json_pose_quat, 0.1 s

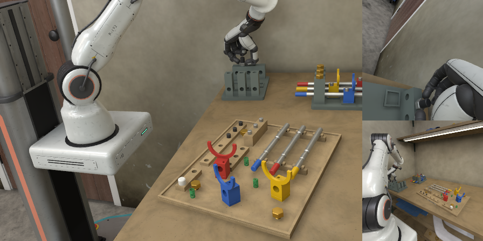R 442 520 69, 10 19 -98, -89 45 -1, 14, tips 24 41 154, 24 92 157, 9 62 105, -14 57 94, -30 56 85. Base. Camera 766 -903 541, -36 83 -42, 93 34 -13
{"arm": {"position": [0.442, 0.520, 0.069], "rotation": [0.092, -0.520, 0.848, 0.053], "gripper": 0.014, "thumb": [0.024, 0.041, 0.154], "index": [0.024, 0.092, 0.157], "middle": [0.009, 0.062, 0.105], "ring": [-0.014, 0.057, 0.094], "little": [-0.030, 0.056, 0.085]}, "base": [0.000, 0.000, 0.000]}

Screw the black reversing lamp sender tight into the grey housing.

{"arm": {"position": [0.441, 0.520, 0.068], "rotation": [0.084, -0.521, 0.848, 0.052], "index": [0.024, 0.093, 0.157], "middle": [0.008, 0.062, 0.105]}}
